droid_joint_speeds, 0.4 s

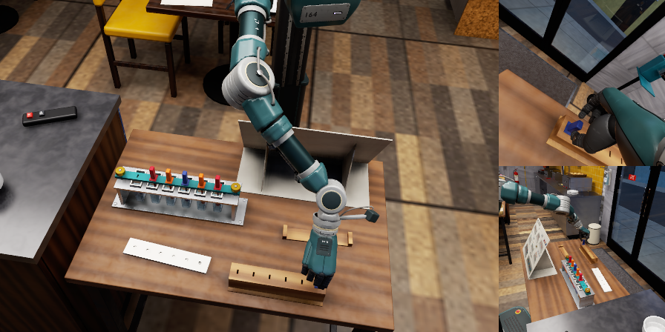R joints 74 16 -114 54 -132 47 -92, 701 -105 94, -1 0 -100, 94 -33 0, 14, tips 15 26 124, 15 68 125, 7 43 74, -10 41 66, -22 40 59. Torso joints 882. Base. Camera 1171 -408 1099, -64 14 -75, 18 98 4

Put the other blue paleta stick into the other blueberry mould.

[-0.02, -0.01, 0.00, -0.03, -0.01, -0.02, 0.00, 0.96, -0.002, 0.012, 0.000, 0.000, -0.015, 0.000, 0.000, 0.000, 0.000, 0.000, 0.000, 0.000, 0.000, 0.000, 0.000, 0.000, 0.000, 0.000, 0.000]
